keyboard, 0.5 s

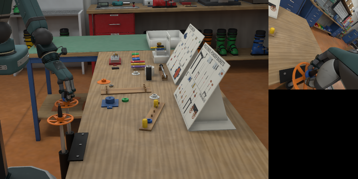R -263 462 1252, 0 100 0, 65 0 -76, 19, tips 14 29 124, 24 63 125, 6 64 125. Base. Camera 631, -1 33 94, 100 2 0

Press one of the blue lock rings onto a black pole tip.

> r12 x15
